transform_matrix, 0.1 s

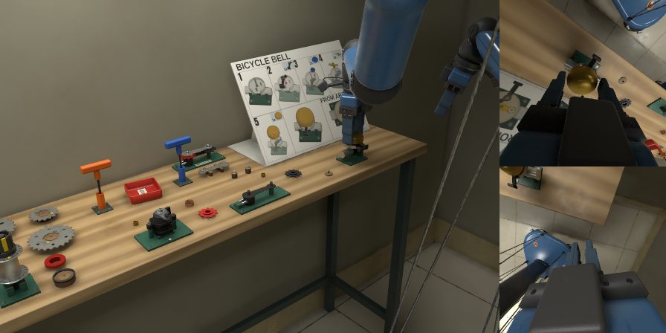R 460 -271 133, 27 21 -94, 62 -79 0, 14. L 545 -45 75, 0 0 -100, -55 83 0, 64. Base. Camera -516 733 603, 83 -36 -43, -42 -91 -4
right matrix: 0.736 0.619 0.272 0.460 0.583 -0.785 0.209 -0.271 0.343 0.005 -0.939 0.133; gripper: 0.014
left matrix: -0.835 -0.551 0.000 0.545 -0.551 0.835 -0.001 -0.045 0.001 0.000 -1.000 0.075; gripper: 0.064
base: 0.000 0.000 0.000

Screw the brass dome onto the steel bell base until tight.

left matrix: -0.491 -0.871 0.000 0.544 -0.871 0.491 -0.001 -0.045 0.001 0.000 -1.000 0.075
